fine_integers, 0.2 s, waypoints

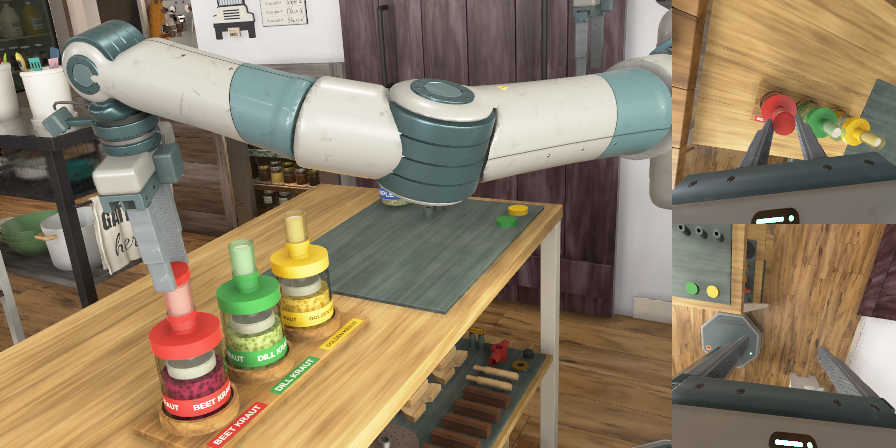R 348 -464 278, 0 0 -100, 0 -100 0, 128. L 569 682 220, 8 -18 -98, 42 -89 19, 41. Base. Camera -35 1207 532, 53 -78 -34, -84 -53 -10
34815,-46390,27803,-31415,7,41,12800,56882,68172,21984,28776,6479,570,4051,0,0,0

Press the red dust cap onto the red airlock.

34808,-46397,27803,-31414,9,43,12800,57051,67873,21762,28772,6480,576,3073,10,0,-4
